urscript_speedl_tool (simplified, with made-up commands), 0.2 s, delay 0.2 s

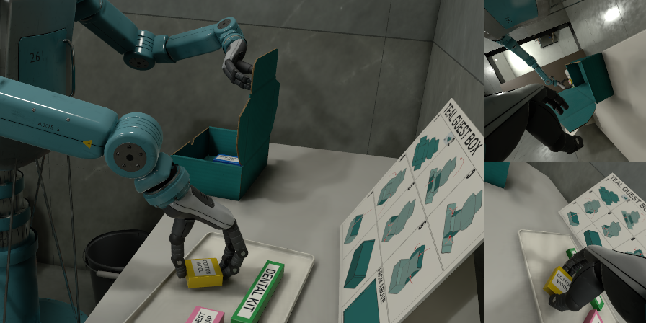R -25 429 716, -1 100 -1, 97 1 23, 46, tips 15 15 125, 21 76 125, 4 76 125. L 56 279 1352, 74 37 -56, 60 0 80, 58, tips 15 -10 124, 21 -83 125, 4 -83 125. Camera 456, 2 34 94, 100 -7 0

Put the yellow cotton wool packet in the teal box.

right: speedl(in_tool([0.000, -0.001, -0.059, 0.00, 0.00, 0.00]), a=5)
right: rq_move(175)
right: set_thumb([0.000, 0.000, 0.000])
right: set_index([0.000, 0.000, 0.000])
right: set_middle([0.000, 0.000, 0.000])
left: speedl(in_tool([0.000, 0.000, 0.000, 0.00, 0.00, 0.00]), a=5)
left: rq_move(101)
left: set_thumb([0.000, 0.000, 0.000])
left: set_index([0.000, 0.000, 0.000])
left: set_middle([0.000, 0.000, 0.000])
